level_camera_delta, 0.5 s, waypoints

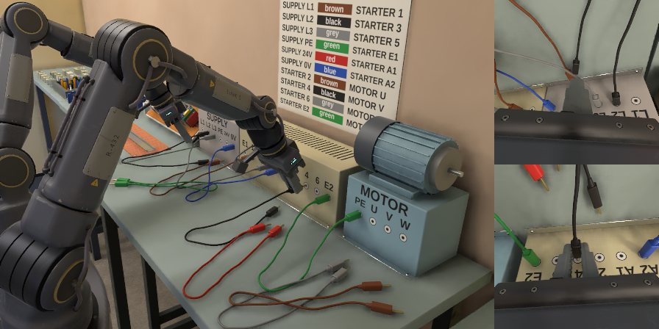R 107 448 932, 41 87 28, -56 0 83, 12. L -178 439 1240, 46 88 9, -20 0 98, 0. Base. Camera 526, 0 39 92, 100 0 0

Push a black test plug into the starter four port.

R523499515502500497488 L499500500 B500500500
